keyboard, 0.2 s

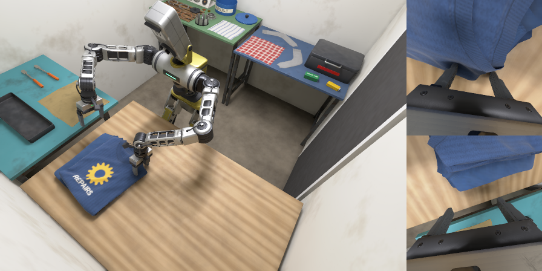R -506 900 739, -14 97 -19, -56 -24 -79, 100. L -239 1034 539, -10 98 -16, 55 19 82, 73. Base. Camera 1841, 7 80 60, 100 -8 0

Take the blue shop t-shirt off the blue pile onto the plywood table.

L> a3 f5 s3 i2 l1
